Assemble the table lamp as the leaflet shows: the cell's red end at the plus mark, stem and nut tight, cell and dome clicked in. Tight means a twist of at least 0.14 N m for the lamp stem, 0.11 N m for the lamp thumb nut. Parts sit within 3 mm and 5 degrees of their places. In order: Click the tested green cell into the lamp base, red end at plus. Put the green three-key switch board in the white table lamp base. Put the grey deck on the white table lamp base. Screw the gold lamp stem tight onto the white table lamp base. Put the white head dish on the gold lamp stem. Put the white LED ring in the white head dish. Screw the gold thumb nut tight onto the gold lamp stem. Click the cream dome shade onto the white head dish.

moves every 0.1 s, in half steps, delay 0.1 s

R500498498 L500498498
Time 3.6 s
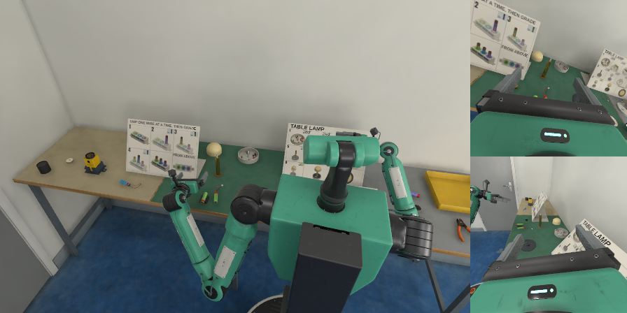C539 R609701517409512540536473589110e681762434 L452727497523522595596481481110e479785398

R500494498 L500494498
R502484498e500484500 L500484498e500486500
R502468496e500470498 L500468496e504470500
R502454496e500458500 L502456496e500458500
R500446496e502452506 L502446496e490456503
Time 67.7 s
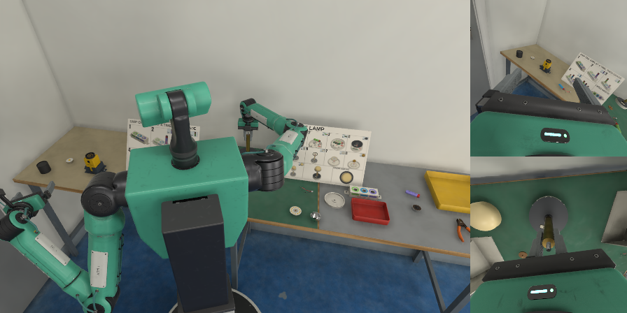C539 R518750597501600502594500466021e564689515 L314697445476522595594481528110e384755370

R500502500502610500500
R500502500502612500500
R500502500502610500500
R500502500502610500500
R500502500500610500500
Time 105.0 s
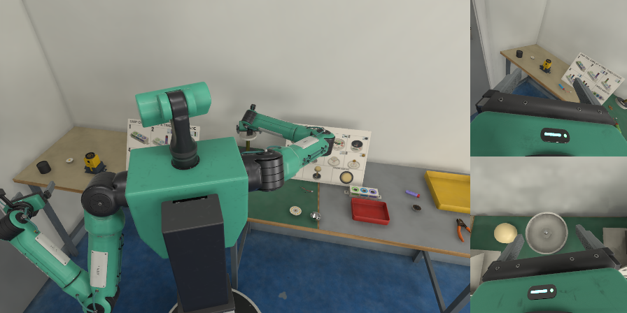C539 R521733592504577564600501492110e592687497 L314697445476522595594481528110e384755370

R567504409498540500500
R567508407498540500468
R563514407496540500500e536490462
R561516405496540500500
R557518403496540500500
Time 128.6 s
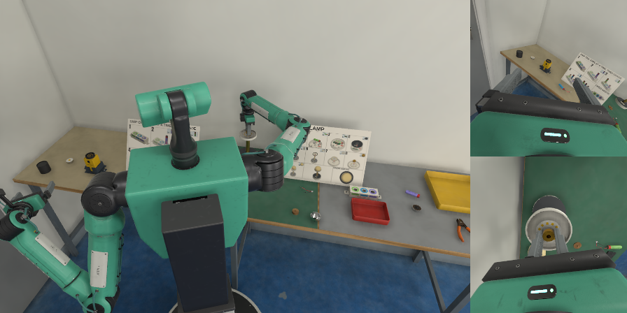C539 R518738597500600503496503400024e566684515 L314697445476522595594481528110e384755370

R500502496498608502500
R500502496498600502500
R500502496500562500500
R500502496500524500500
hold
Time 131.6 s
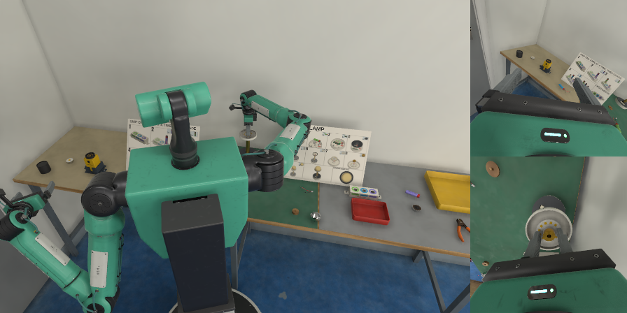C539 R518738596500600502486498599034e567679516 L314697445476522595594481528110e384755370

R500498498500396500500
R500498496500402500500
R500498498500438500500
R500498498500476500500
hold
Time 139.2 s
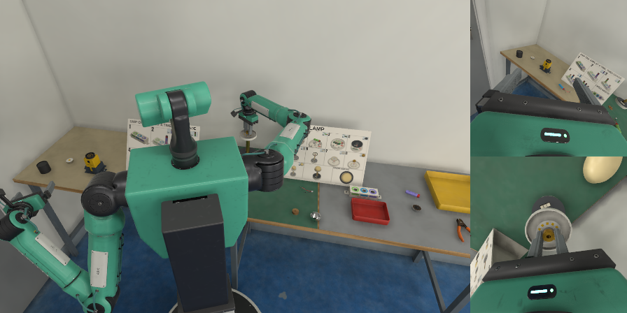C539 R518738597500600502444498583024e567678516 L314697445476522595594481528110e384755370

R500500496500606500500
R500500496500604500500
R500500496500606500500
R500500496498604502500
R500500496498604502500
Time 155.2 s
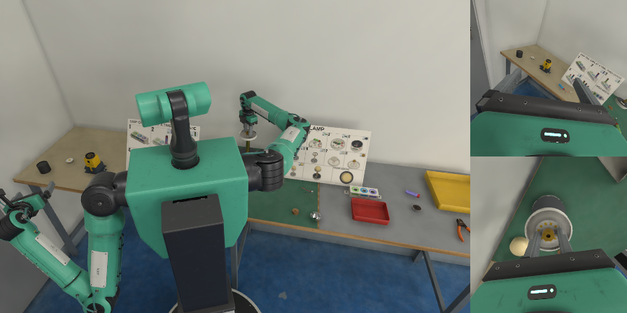C539 R518739596500600503568502427034e566683515 L314697445476522595594481528110e384755370

R500498498500394500500
R500498498500394500500
R500498498500394500500
R500496498502396500500
R500498498502396500500
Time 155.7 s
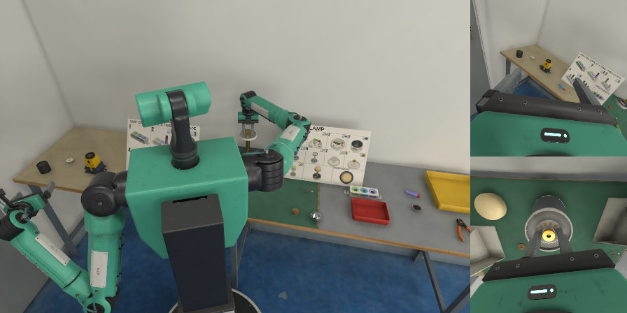C539 R518739597500600503599500515034e567681516 L314697445476522595594481528110e384755370

R502498496500394500500
R502498498500394500500
R500498498500394500500
R500498498500394500500
R500498498502394500500
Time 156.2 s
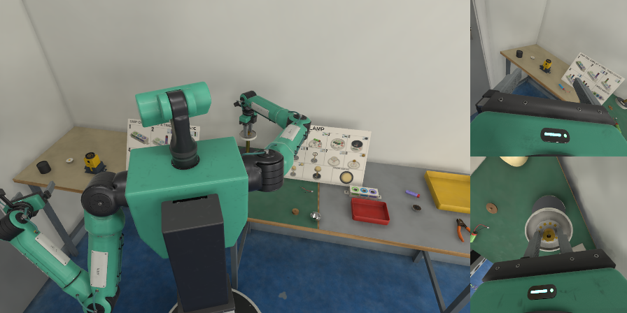C539 R518739596500600502543498590034e567680516 L314697445476522595594481528110e384755370

R500498498502394500500
R500498498500396500500
R500498498500396500500
R500498498500394500500
R500498496500402500500
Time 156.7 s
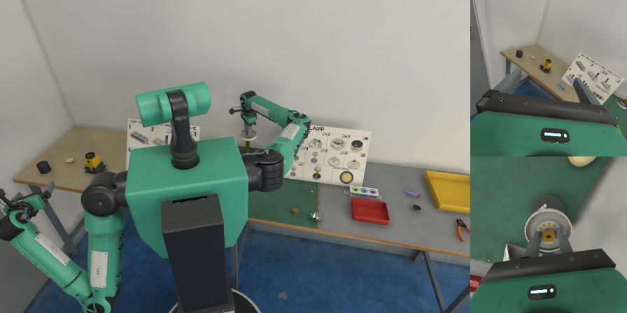C539 R518739597500600502449498586034e567678516 L314697445476522595594481528110e384755370

R500498496500438500500
hold
R502498498500496500500
R502498498500500500466
R500498498
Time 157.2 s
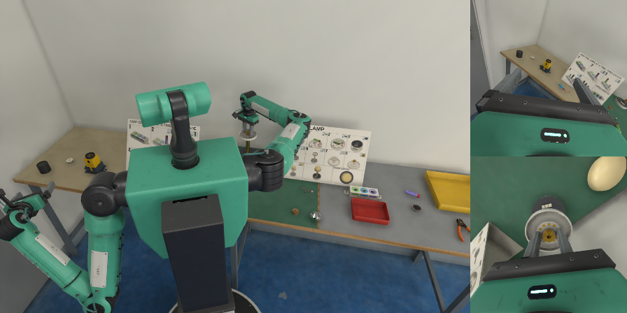C539 R518739596500600502428498569029e567678516 L314697445476522595594481528110e384755370

hold
hold
R500498498502506500500
R500498498500540500500
R500498498500576500500
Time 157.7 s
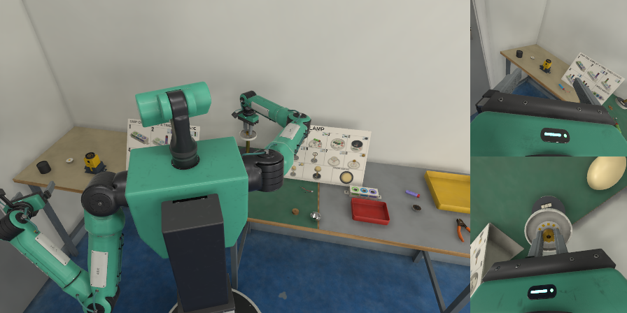C539 R518739596500600502436498577022e567678516 L314697445476522595594481528110e384755370

R500498498500592500500
R500500498500596500500e498498500
R500500496500596500500
R500500496500596500500
R500500496500596500500
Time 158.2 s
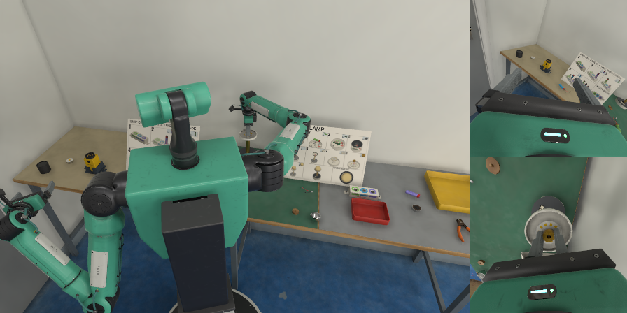C539 R518739597500600503518497598022e567678516 L314697445476522595594481528110e384755370

R500502496500596502500
R500502496500596502500
R500502496498596500500
R500504496498598500500
R500504496498594502500
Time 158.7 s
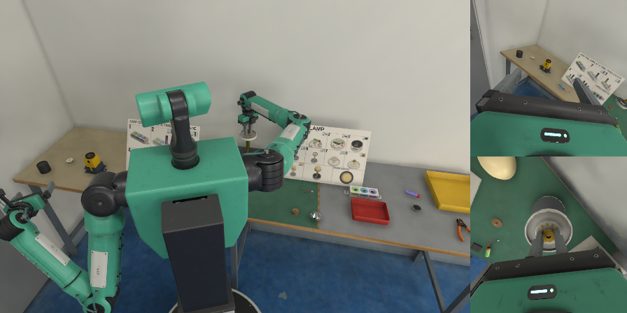C539 R518739597500600503588499548022e567680516 L314697445476522595594481528110e384755370

R500508496500574502500
R500510496500552500500
R500512496498542500500
R500514496498542500500
R500514496498542500500
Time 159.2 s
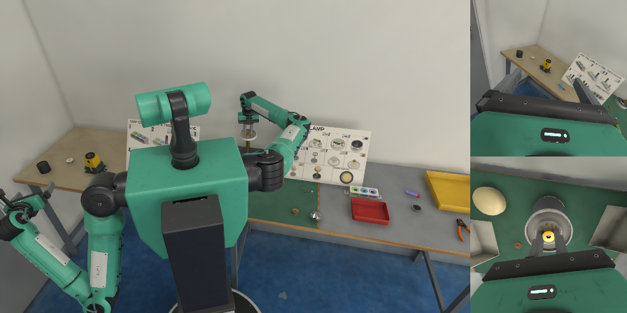C539 R518739597500600503600500502022e566681516 L314697445476522595594481528110e384755370

R500514496500542500500
R500514496500540500500
R500512496498540502500
R500512496498542502500
R500512494500542502500
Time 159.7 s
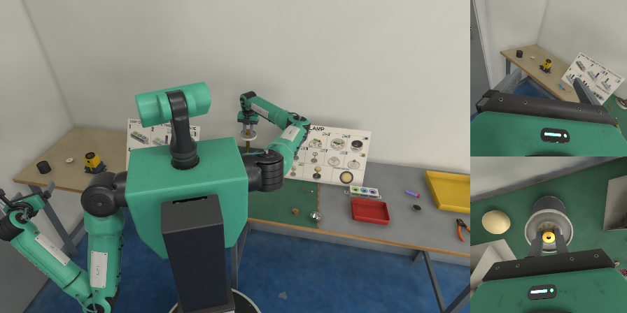C539 R518740597500600503593501463024e566682516 L314697445476522595594481528110e384755370

R498512494500542502500
R496512494500540502500
R496514496500540502500
R494514496500538502500
R494514496500524502500
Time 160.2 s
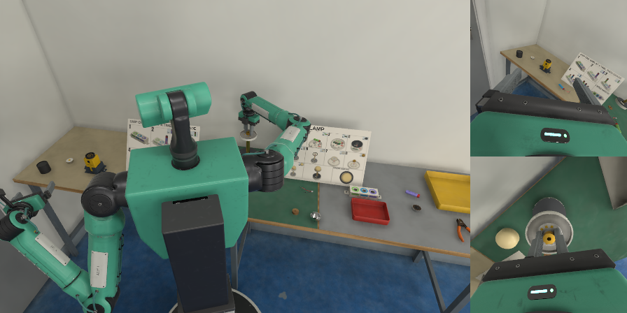C539 R519740597501600503573501432024e566682516 L314697445476522595594481528110e384755370

hold
R492514496
hold
R492512496500500502514
R492504496500500502511
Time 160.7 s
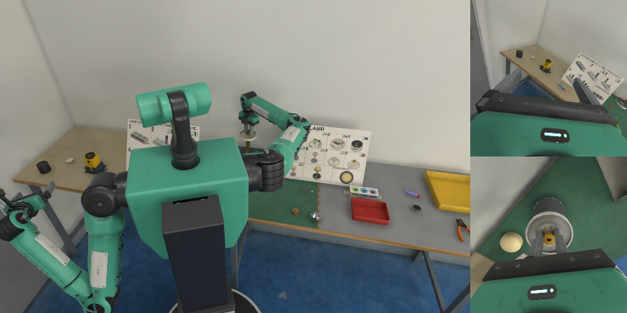C539 R519740597501600503570502429032e566682516 L314697445476522595594481528110e384755370

R494494496500492502500
R498492496500460502500
R500492496500426502500
R500496496500408500500
R500498498502404500500
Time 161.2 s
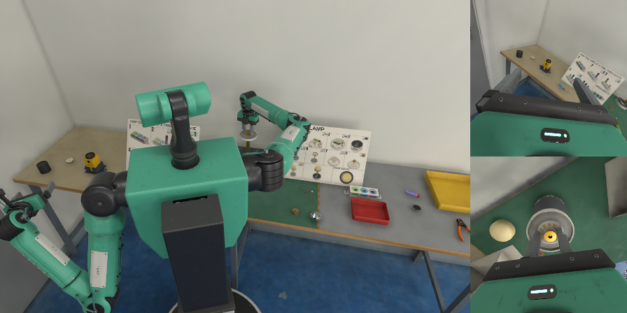C539 R518739596500600502591501459034e566682516 L314697445476522595594481528110e384755370

R500498498502406500500
R502498498500406500500
R502498498500406500500
R500498498500406500500
R500498498500404500500
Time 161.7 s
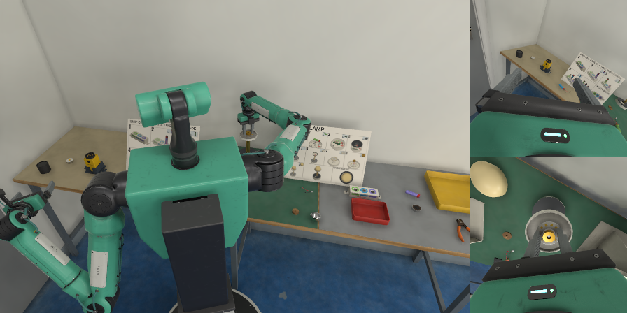C539 R518739596500600502586499551034e567680516 L314697445476522595594481528110e384755370

R500498498500412500500
R500498498502444500500
hold
hold
R500498498500500500466
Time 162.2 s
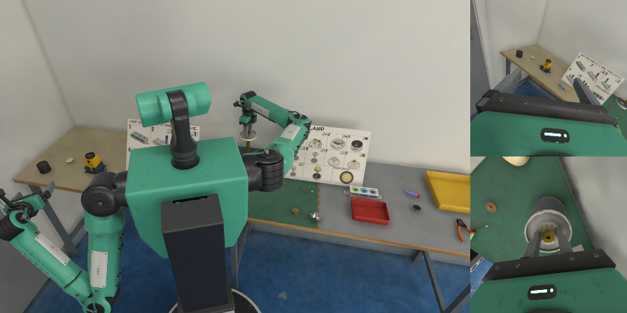C539 R518739596500600503557498582034e567680516 L314697445476522595594481528110e384755370

hold
hold
hold
R502498498500508500500
R502498498500542500500
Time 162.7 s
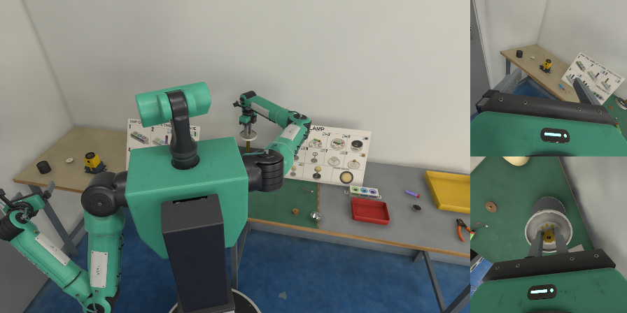C539 R518739596500600503559498581024e567680516 L314697445476522595594481528110e384755370

R502498498498576500500
R500500498500594502500
R500500498500594500500
R500504498500574500500
R500508498500552500500
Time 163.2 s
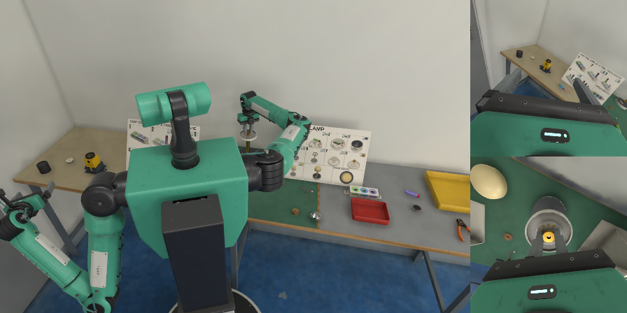C539 R518739597500600503598500521022e567681516 L314697445476522595594481528110e384755370

R500512496500542500500
R500514496500542500500
R500514498498542500500
R500512498498540500500
R500512498500540500500
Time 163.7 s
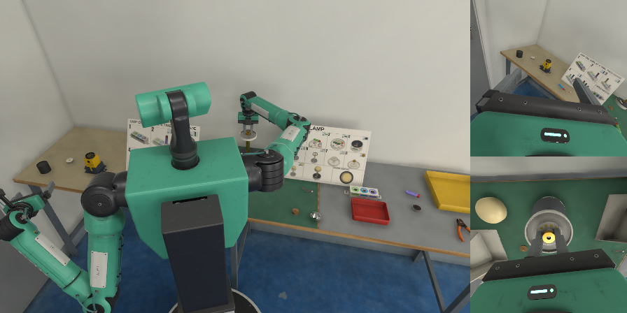C539 R518740597500600503599500484024e566682516 L314697445476522595594481528110e384755370

R500512496500542502500
R498512494500542502500
R498512494498540502500
R496514494498540502500
R494512494500540502500
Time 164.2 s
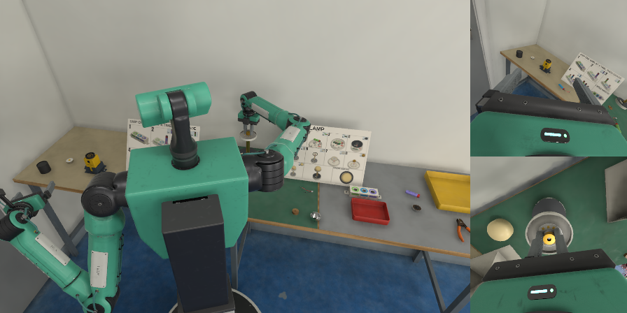C539 R519740597501600503588501452024e566682516 L314697445476522595594481528110e384755370

R494514494500540502500
R494514494500536502500
R492514498500522502500
R496514502500508502500
hold
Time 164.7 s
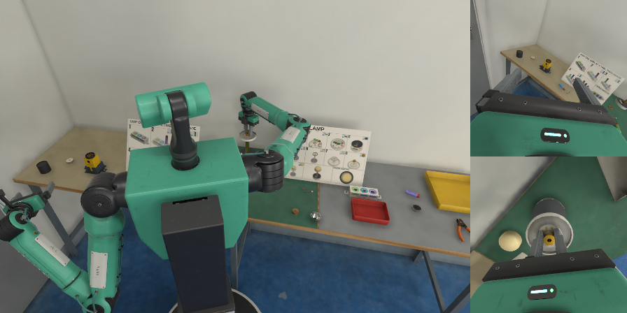C539 R518740596501600502571501430022e566683516 L314697445476522595594481528110e384755370

hold
R496504500502500502515
R496494500502494502512
R500492500502460500500
R500494498502424500500
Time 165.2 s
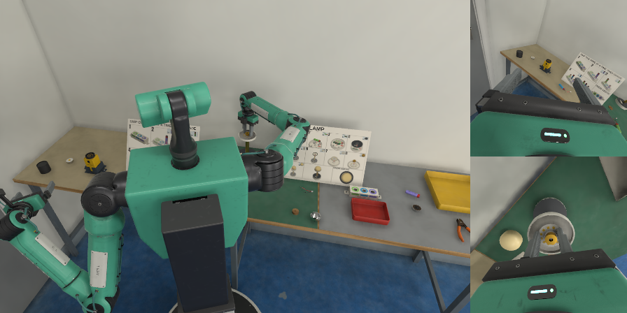C539 R518739597500600503578502437034e566683516 L314697446476522595594481528110e384755370

R500496496500408500500
R500496496500406500500
R500496498500406500500
R500498498500406500500
R500498498500406500500
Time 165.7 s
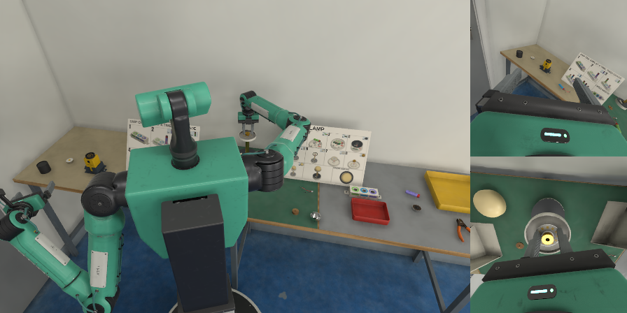C539 R518739596500600502598500518034e566681516 L314697445476522595594481528110e384755370

R500498496502404500500
R502498496502404500500
R504500498500412500500
R504500498500446500500
R504500498500480500500
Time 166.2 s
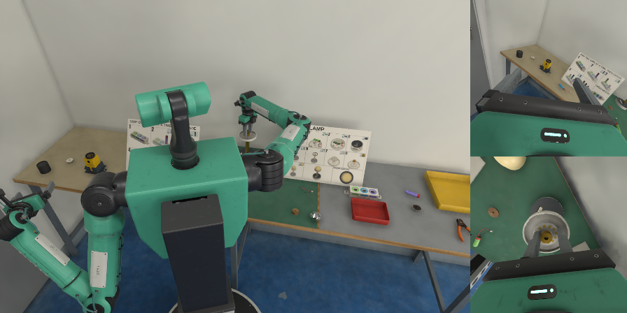C539 R517739596500600502559498581035e567680516 L314697445476522595594481528110e384755370

hold
R504498500500500500465
R502498500
hold
hold
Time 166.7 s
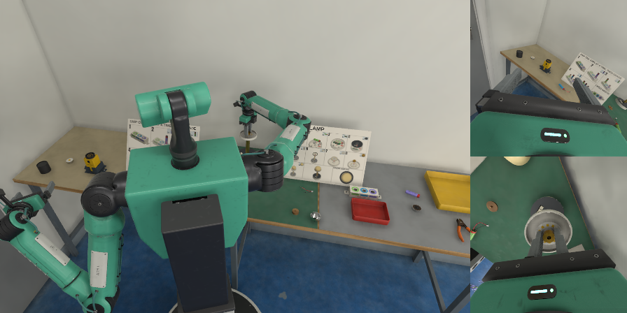C539 R518739596499600502557499582023e567680516 L314697445476522595594481528110e384755370

R502500500500508500500
R502500500500542500500
R502500500502578500500
R502500500502594498500e500500498
R504502498500594498500
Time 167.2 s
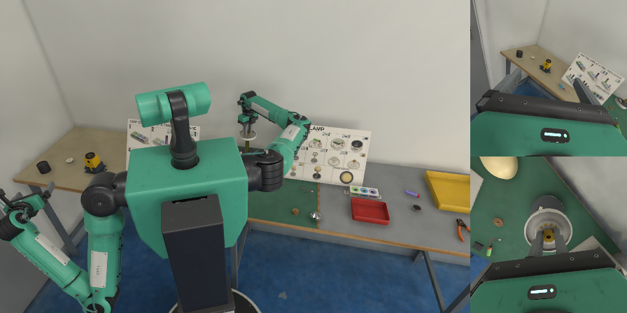C539 R518739597500600503588499548023e567680516 L314697445476522595594481528110e384755370

R502504496498574500500
R498508496498554504500
R496510496500544502500
R498514500502542500500
R502514500500540500500
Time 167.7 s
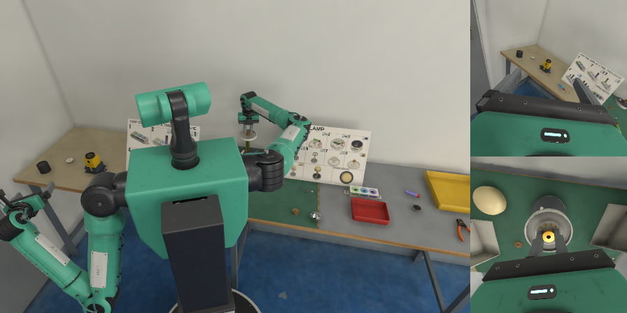C539 R518740596500600503600500498023e567681516 L314697445476522595594481528110e384755370

R500512498500542500500
R500512498498542500500
R500512496498542502500
R500512496500544502500
R500512494500544502500
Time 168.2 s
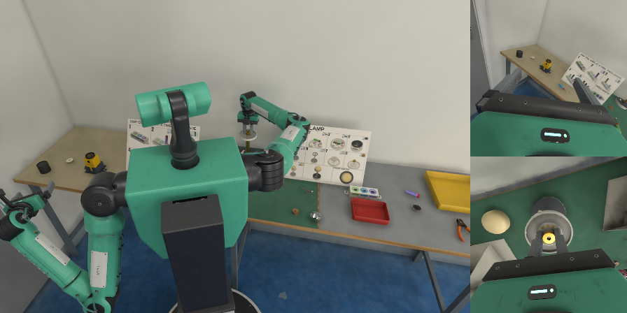C539 R518740597500600503594501467024e566682516 L314697445476522595594481528110e384755370

R498512494500542502500
R496514494500542502500
R494514494498542502500
R494514494498538502500
R492514494500524502500
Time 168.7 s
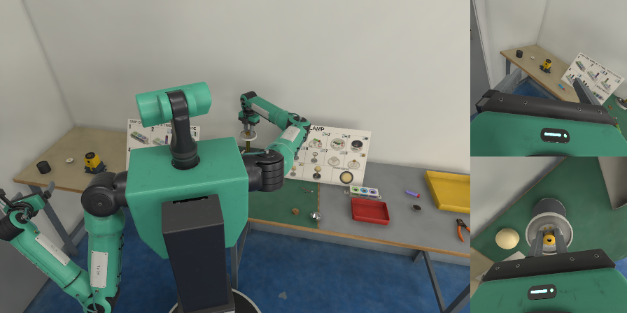C539 R519740597501600503574501432023e566682516 L314697445476522595594481528110e384755370

R492514494500510504500
hold
hold
R494508496
R498500496500500502515
R500500496500500502512
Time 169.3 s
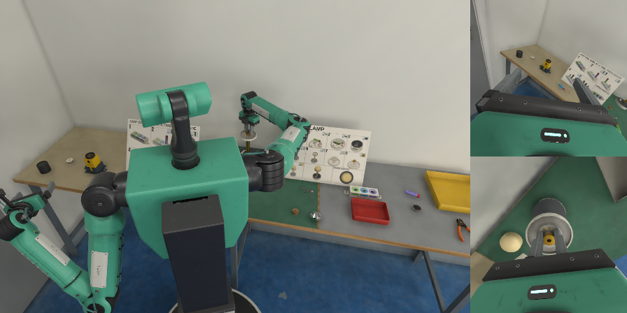C539 R519740597501600503571502429022e566682516 L314697445476522595594481528110e384755370

R498498496
hold
hold
hold
hold
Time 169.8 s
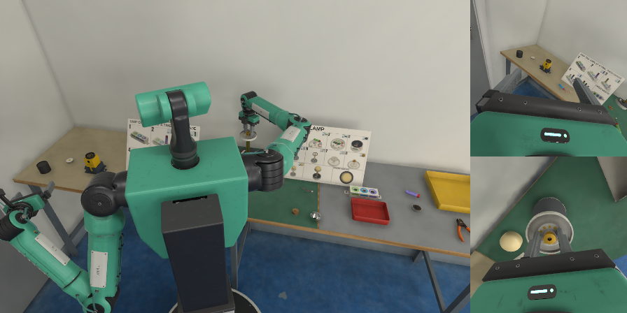C539 R519740597500600503571502430034e567682515 L314697445476522595594481528110e384755370

hold
hold
hold
R502498498
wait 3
R500490498
R500480498
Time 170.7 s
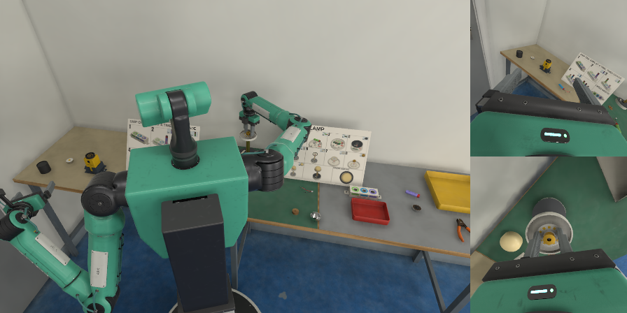C539 R519740597500600503571502429034e567682515 L314697445476522595594481528110e384755370

R496460504502496498500
R489448511504492496500
R473456523508482492500
R460476534515472489500
R452494538517466487500
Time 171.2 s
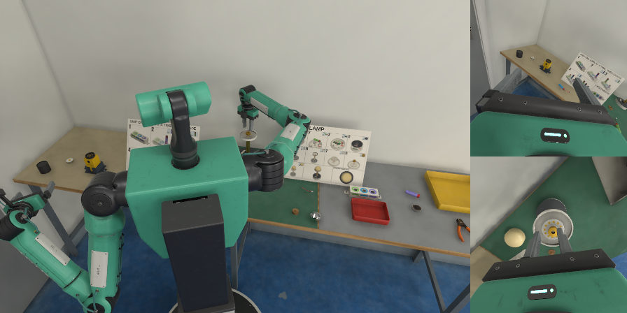C539 R515730600504600508577502437034e562678518 L314697445476522595594481528110e384755370

R454504536519466489540
R452508530520466491540
R453512526520468491540
R451516519520468493540
R451518517520468493534
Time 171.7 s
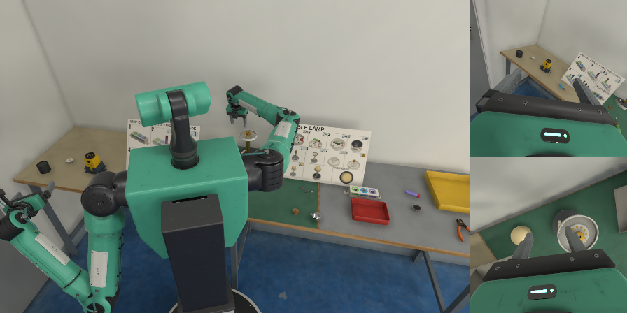C539 R503732610509596526593501463085e554678521 L314697445476522595594481528110e384755370

R447520513522466495500
R445524509522466497500
R448526503522468497500
R446528499522468499500
R444534495522468501500
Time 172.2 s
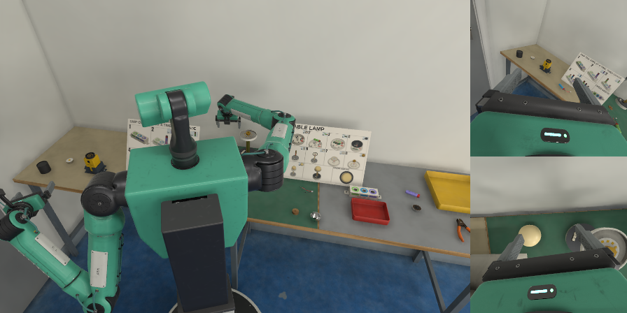C539 R490738613504590544600501491109e552681521 L314697445476522595594481528110e384755370

R444538491522468501500
R443546485522466503500
R441552483522466505500e498530492
R449562481520472505500
R457566482516478505500
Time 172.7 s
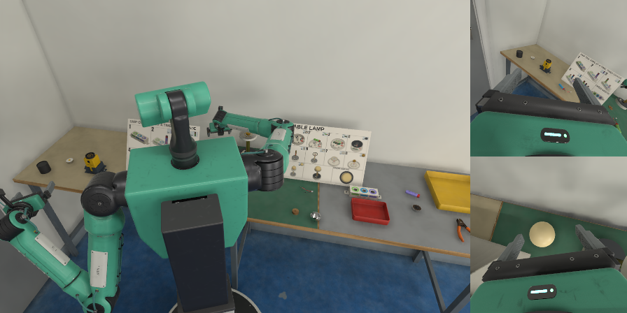C539 R472751610485578561597500524109e551691519 L314697445476522595594481528110e384755370

R475558485508486504500
R490540491504494502500
R500516498
hold
R502496498
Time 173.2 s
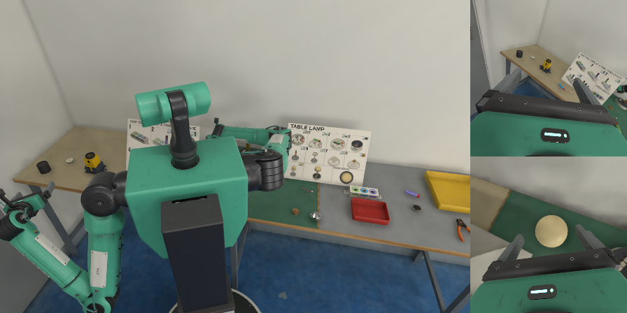C539 R467762608478574563594500533109e549697517 L314697445476522595594481528110e384755370

hold
R502500498
R502504502
R502512506
R499528512
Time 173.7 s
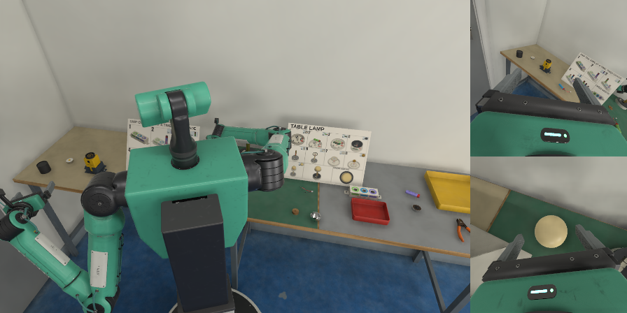C539 R468764609478574563595500533109e549697517 L314697445476522595594481528110e384755370

R497544514
R495550514
R495544514
R497534510
R498522506
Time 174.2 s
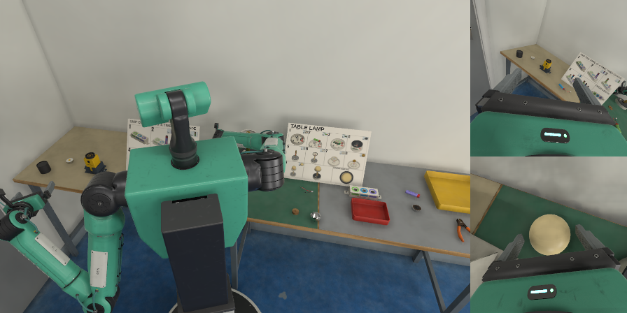C539 R466775613478574563594500533109e541703517 L314697445476522595594481528110e384755370

R500512502
R500506500
hold
hold
R502498500500500500460
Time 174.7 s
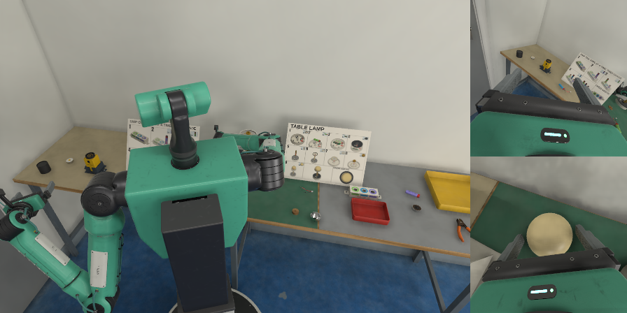C539 R466777614478574563594500533109e539704516 L314697445476522595594481528110e384755370

R502498500500500500460
R502498498500500500460
R502498498500500500490
R502496498500500500490
R502486498500500500490
R502476498
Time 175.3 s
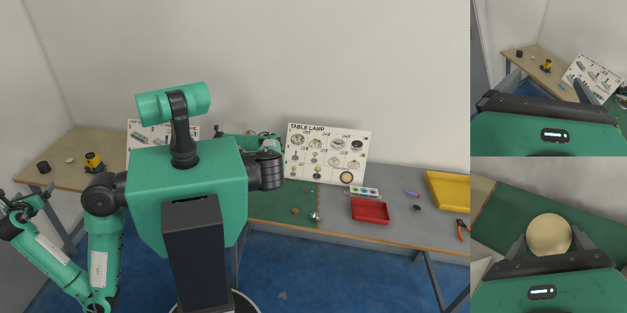C539 R466777614478574563594500533090e539704517 L314697445476522595594481528110e384755370

R502460498
R500448498e513472511
R500454498
R502468498
hold
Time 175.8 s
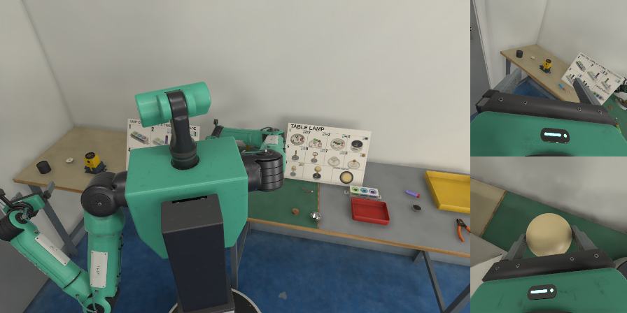C539 R466767614478574563595500533090e543698518 L314697445476522595594481528110e384755370

R500492500
hold
hold
R502484496
R504466494
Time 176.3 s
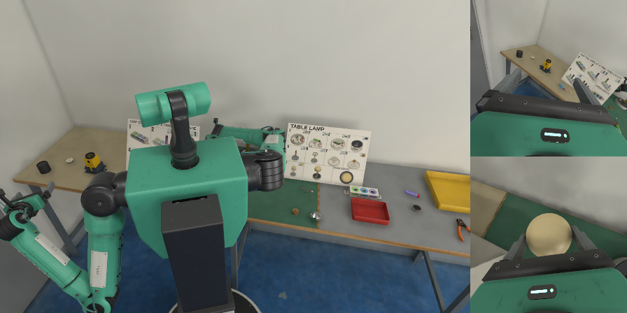C539 R466766614478574563595500533090e543698518 L314697445476522595594481528110e384755370

R515438489500504500500
R525418481500510500500
R540408468502516500500
R554408457502520500500e569458492
R567418447500526500500
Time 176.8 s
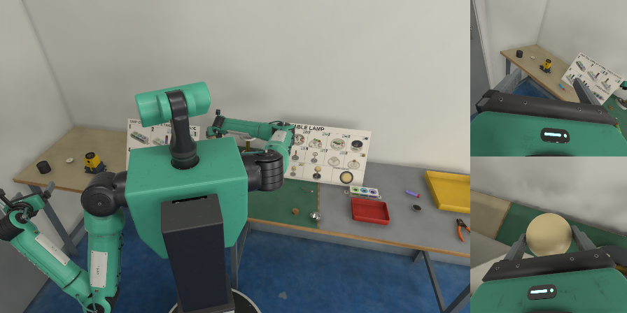C539 R474745607485574566597500522090e557689518 L314697445476522595594481528110e384755370

R573426442500530500500
R579436438500532500500
R581442436500532500500
R579452436500532500500
R575464440502530500500
